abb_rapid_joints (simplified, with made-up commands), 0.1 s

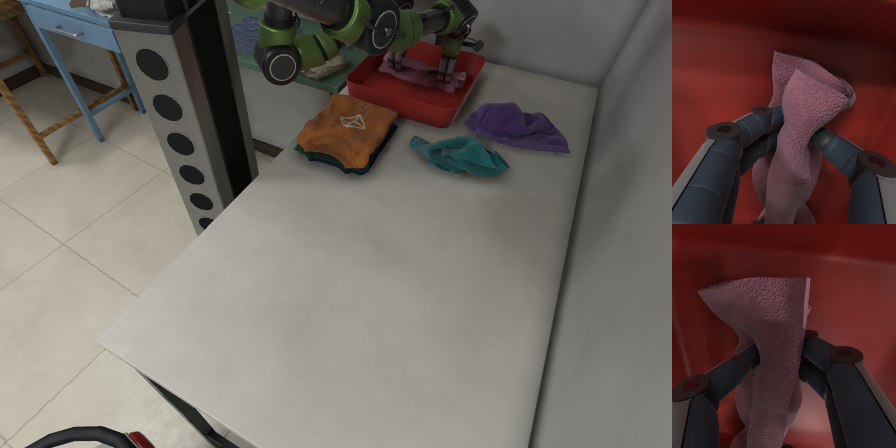R joints -56 52 33 27 -47 139, 463 407 40, 2 7 -100, -9 -99 -7, 8, tips 0 -23 145, 12 2 146, -12 1 146. L joints 35 -17 130 -27 -77 -143, 316 451 40, 2 7 -100, 28 96 7, 7, tips 0 23 144, 12 -1 146, -12 -3 146. Torso joints 591. Base. Camera 364 -755 659, -13 64 -76, 98 20 0
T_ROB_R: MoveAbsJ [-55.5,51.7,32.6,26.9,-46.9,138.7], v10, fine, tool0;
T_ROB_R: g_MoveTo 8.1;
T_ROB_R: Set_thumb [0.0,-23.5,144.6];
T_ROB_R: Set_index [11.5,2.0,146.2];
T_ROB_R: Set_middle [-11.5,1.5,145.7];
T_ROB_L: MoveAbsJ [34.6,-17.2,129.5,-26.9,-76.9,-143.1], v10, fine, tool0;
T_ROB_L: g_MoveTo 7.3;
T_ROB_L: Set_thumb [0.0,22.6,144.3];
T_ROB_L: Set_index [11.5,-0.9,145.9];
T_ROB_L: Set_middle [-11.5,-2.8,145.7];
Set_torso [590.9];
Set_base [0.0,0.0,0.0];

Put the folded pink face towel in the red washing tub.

T_ROB_R: MoveAbsJ [-55.5,51.8,32.3,27.1,-46.7,138.4], v40, fine, tool0;
T_ROB_R: g_MoveTo 0.0;
T_ROB_R: Set_thumb [0.0,-12.3,141.2];
T_ROB_R: Set_index [11.5,-7.7,141.5];
T_ROB_R: Set_middle [-11.5,-5.4,142.5];
T_ROB_L: MoveAbsJ [34.5,-17.2,129.5,-27.0,-76.9,-142.9], v40, fine, tool0;
T_ROB_L: g_MoveTo 0.1;
T_ROB_L: Set_thumb [0.0,11.0,141.2];
T_ROB_L: Set_index [11.5,8.0,142.1];
T_ROB_L: Set_middle [-11.5,5.5,142.4];
Set_torso [584.7];
Set_base [0.1,0.0,0.0];
